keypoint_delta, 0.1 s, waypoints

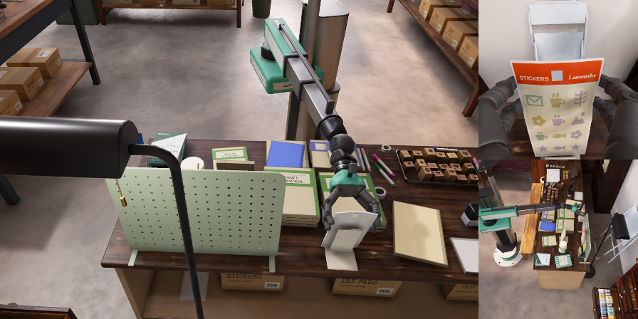R 290 731 568, -5 27 -96, -100 0 5, 100, tips 18 -59 147, 18 57 146, -18 57 147, -18 -58 146. Camera 888, 0 67 75, 100 0 0

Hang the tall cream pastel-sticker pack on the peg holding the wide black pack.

R499478500498499501506498498t500500500i500498500m500500501r500500501
